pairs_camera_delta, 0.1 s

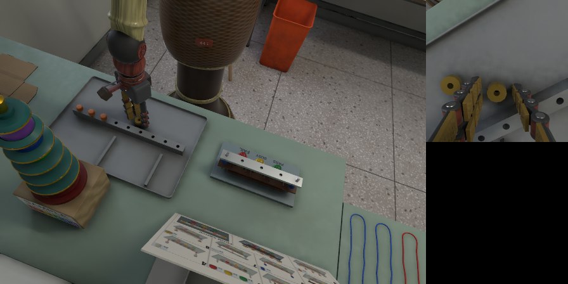R -227 -74 859, -13 51 85, 68 66 -30, 44. Base. Camera 743, 13 -52 -84

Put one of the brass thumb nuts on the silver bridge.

position x=+0 y=+0 z=+0 grip=-29 | base forward=+0 left=+0 turn_left=+0.0
